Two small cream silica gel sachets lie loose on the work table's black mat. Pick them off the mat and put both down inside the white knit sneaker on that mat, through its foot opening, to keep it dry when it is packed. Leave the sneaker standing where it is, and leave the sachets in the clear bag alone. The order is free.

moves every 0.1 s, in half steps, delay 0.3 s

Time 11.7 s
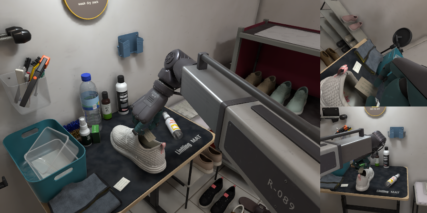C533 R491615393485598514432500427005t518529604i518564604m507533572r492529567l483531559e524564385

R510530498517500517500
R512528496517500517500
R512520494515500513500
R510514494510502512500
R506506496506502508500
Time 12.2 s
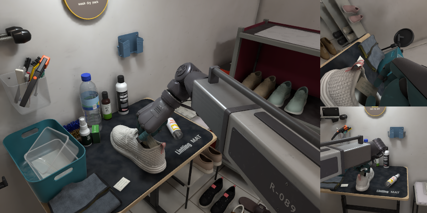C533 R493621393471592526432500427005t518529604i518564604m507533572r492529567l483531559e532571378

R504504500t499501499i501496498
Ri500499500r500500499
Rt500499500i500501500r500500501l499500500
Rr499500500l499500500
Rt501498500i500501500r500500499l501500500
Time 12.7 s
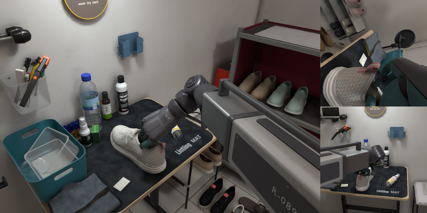C533 R494624391464587534431500428005t518529604i518564604m507533572r492529567l483531559e537576373

R502500500i500502500r500500499l501500500
Rt500496500i499503500
Rt499495500i499504500
Rt500494501
hold
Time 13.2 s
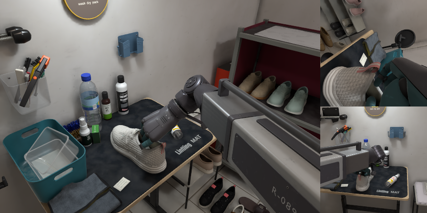C533 R494625391464587534431500428007t518527604i518565604m507533572r492529567l483531558e537576373

hold
hold
hold
R500484500
R498466498500502500500t500497500i499504500m500500504r500500503l500500502
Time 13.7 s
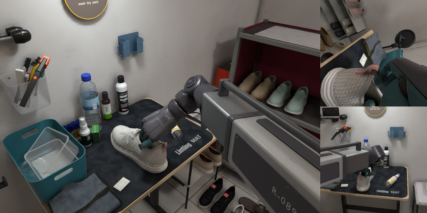C533 R494625391464587534431500428014t517522605i517569605m507533572r492529567l483531558e537576373

R494458492496514496500t500499500m500502508l500501505
R490458488492530494500t499500500m500502509l500500505
R483464483488542491500i500502501m500503508r500501503l500500506
R479470479484550491500t500501500m500502507r500501503l500500506
R479480477482556491500r500501503
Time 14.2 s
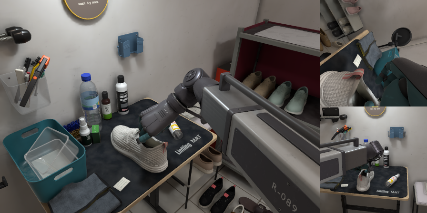C533 R493618390468588535426500433018t517520605i517573605m507534578r492529570l482531561e536571371

R477486475482556493500t500501500r499501503l500501504
R477494475480556495500r499501503
R477500475480556499500r499501503l500501502
R475508473480556501500l500501502
R475516473480556501500
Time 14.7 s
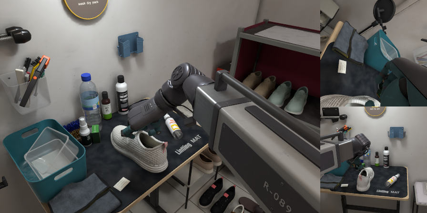C533 R488612384492595530403500474019t517521605i517574606m507536586r492530575l482531568e529563358

R477528473480556503500
R477540471480554507500
R479556473482550509500
R481572475484546509500
R485580483488534506500
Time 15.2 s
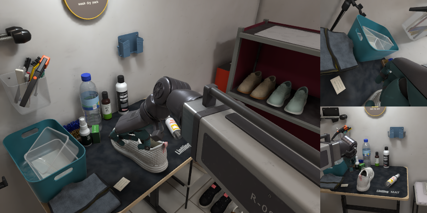C533 R482617376503599512403500525019t517522605i517574606m507536586r491531578l481532570e521565346

R489582486492520504500
R496570494496510502500
R500552498
R502528500
hold
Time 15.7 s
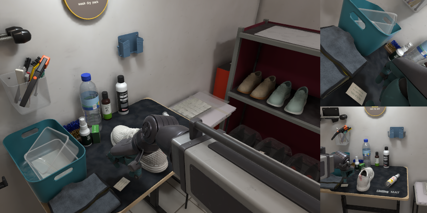C533 R477637370500600500416500554019t517522605i517574606m507536586r491531578l481532570e517580338

hold
hold
R500504500
R500508500
R502510502
R502510502
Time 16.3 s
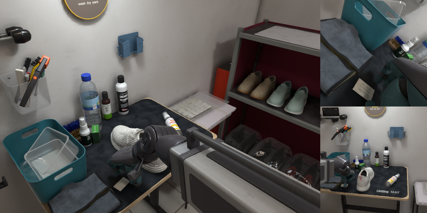C533 R477642370500600500416500555019t517522605i517574606m507536586r491531578l481532570e516586338

R502510502
R502512502
R502512502
R500512500
R502498500
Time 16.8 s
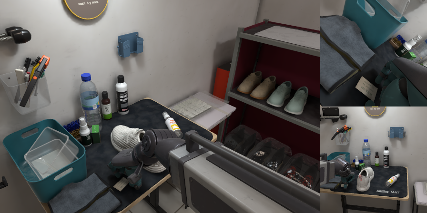C533 R477645370500600500416500554019t517522605i517574606m507536586r491531578l481532570e516588338

hold
R502500502
hold
hold
hold
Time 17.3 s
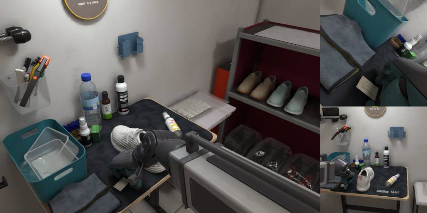C533 R477646370500600500416500555019t517522605i517574605m507536586r491531578l481532570e516588338

Rt501502499i500497500
Rt501504499i500495500
Ri500495500
Rt500504500i500495500
Rt500503500i501495500
Ri501495499
Rt500502500i501495499
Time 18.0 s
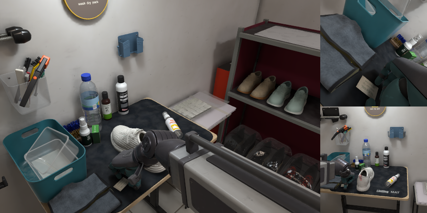C533 R477646370500600500416500554013t517525604i517570606m507536586r491531578l481532570e516588338

Rt500503500i500495499
Rt500500499i500498499
R500502502t500503498i500497498m500499497r500499496l502500497
Rm500498496
Rt501505498i501496498m500498496r501499496l502500496
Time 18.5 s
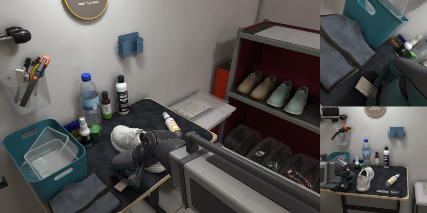C533 R477646370500600500416500554008t517528605i518565605m507536586r491531578l481532570e516588338

Ri501496499m500498496r500499496l502499496
Ri501495499m500498496r500499496l501499496
R502502500t499503498m500499496r500499496l501499496
Rm500499496r500499496l501500497
Rm500499496r500499496l501500497
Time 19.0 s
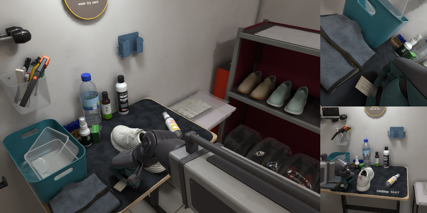C533 R477646370500600500416500555005t518529604i518564604m507534581r492530573l483531564e516588338

R502498502m500499496r500499496
R502488502
R502472502
R502454504m500501498r500501498
R504440508500494500500
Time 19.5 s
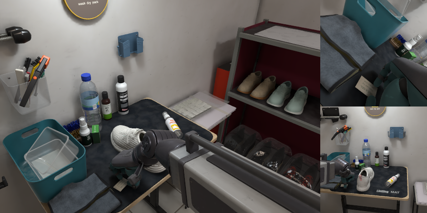C533 R477645370500600500416500554004t518529604i518565605m507532575r492528568l483530559e516588338

R511420514502482498500
R515414519504468498500r500500497
R517420525506456498500
R519434529506448498500
R521450531506446498500
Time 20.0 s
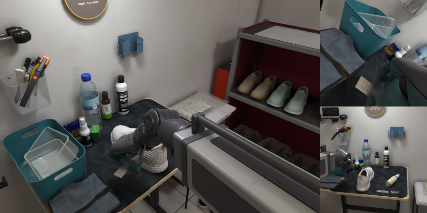C533 R479629372501600501412500547004t518530604i518565605m507533572r492529567l483531559e518577339

R523460533508444498500
R523470533508442500500
R523476535508442500500
R526484537508442500500
R525488535506444502500
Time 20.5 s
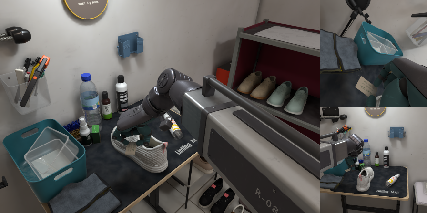C533 R484615379500600509400500501004t518530604i518565605m507533572r492529566l483531559e522564354

R525496535506444502500
R523502535506444502500
R521508531506448504500
R517512523504456504500t499501499i501494496
R515516515502468502500
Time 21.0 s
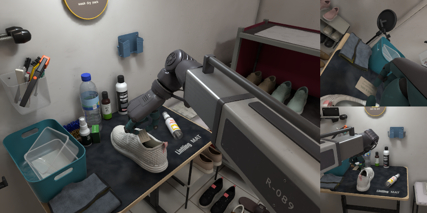C533 R490611388492599514413500450004t518530604i518565605m507533572r492529566l483531559e525561373

R508516510502480502500
hold
R502502502500498500500
hold
hold
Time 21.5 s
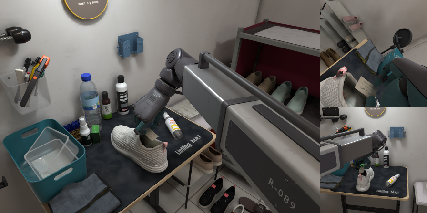C533 R492615393485598514432500426005t518529605i518564604m507533572r492529566l483531559e525564385

R504508500506500506500
R504516498513500513500
R504524496515500517500
R506528496515500517500
R508528496517500517500
R510528494517500517500
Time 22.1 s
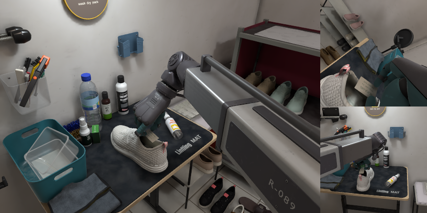C533 R492616393480596518433500426005t518529605i518564604m507533572r492529566l483531559e527566383

R510520494515500515500
R508514496510500512500
R506508498506500508500
Rt500502499i501496499
R504502500t500501500i500499500r500500499l500500501
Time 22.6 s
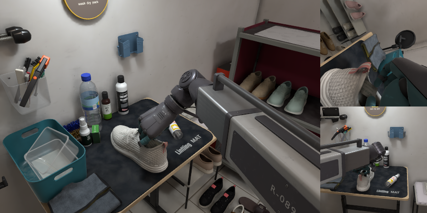C533 R493623392466589531433500426005t518529605i518564604m507533572r492529566l483531559e534574375

Rt500499500i500501500r500500501l500500499
Rr499500500l501500500
Rt500498500i500501500r500500499l501500500
Rt500496500i499505501m500501506r500500503l500500502
Ri499506501m500502509r500500505l499501508
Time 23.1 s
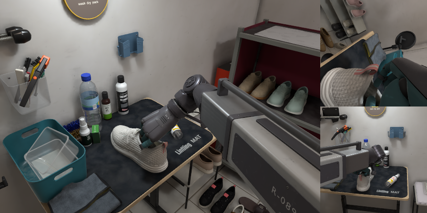C533 R494624391463587534433500426005t518529605i519564604m507533572r492529567l483530558e536576373

Rt500498499m500503509r499502509l499501507
Rm499502508
Rm499501506r499502505l500501502
Rl500501505
Rm500501502r500501502l500501505
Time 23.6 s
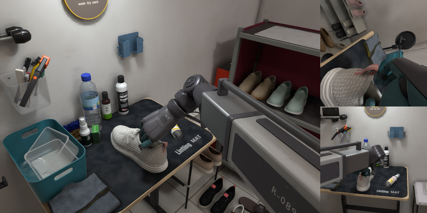C533 R494624391463587534433500426013t518525605i518570605m507535580r492529572l482531564e536576373

hold
hold
R502482502
R504460502t499498500i499502500l500500501
R508440506498504498500t499495502i499505500
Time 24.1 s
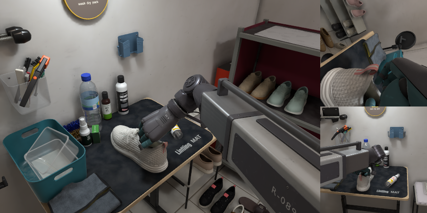C533 R494624391463587534433500426014t518525604i518571605m506536586r491532578l482532570e536576373

R512428509494508494500t499492503i499508500
R515430513490512490500t498490505i498510505
R517440517485516487500
R521450519481518485500
R525456521481518485500
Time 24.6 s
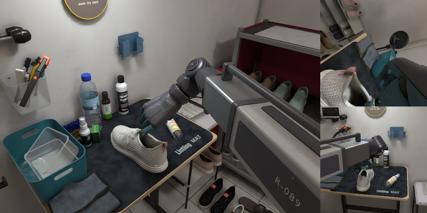C533 R496611392467589532430500429023t517519606i517577605m506536587r491532578l482532570e537566374

R527460523481516487500
R529464523484516489500
R529474521488512491500
R525482517492508494500
R514490511
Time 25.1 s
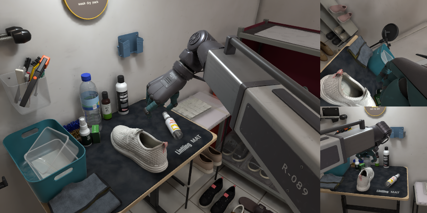C533 R502599397484596521420500440032t515513609i515583610m506536587r491532578l482532570e537552381

hold
hold
hold
hold
hold
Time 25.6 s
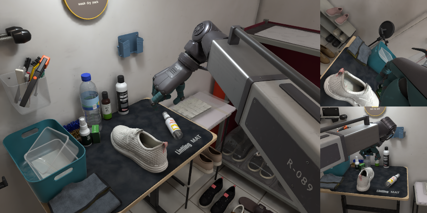C533 R506596400488598517417500445032t515513609i515583610m506536587r491532578l482532570e540548385

hold
hold
hold
hold
hold
